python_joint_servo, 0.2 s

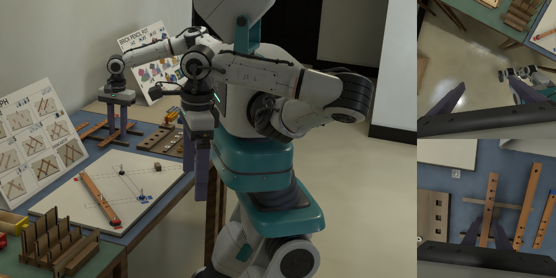R joints 85 86 -104 79 94 -71 -64, 370 -606 21, 0 0 -100, 83 -55 0, 35. L joints 24 120 -2 119 126 -97 24, 282 403 321, 0 0 -100, 0 -100 0, 128. Torso joints 338. Base. Camera 530 1625 942, -20 -90 -39, -98 20 4
right.servo_j([1.487, 1.499, -1.819, 1.374, 1.634, -1.248, -1.119])
right.gripper.move(0.035)
left.servo_j([0.422, 2.099, -0.029, 2.076, 2.205, -1.686, 0.422])
left.gripper.move(0.128)
torso.move(0.338)
base.move(0.000, 0.000, 0.000)

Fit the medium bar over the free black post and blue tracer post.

right.gripper.move(0.000)
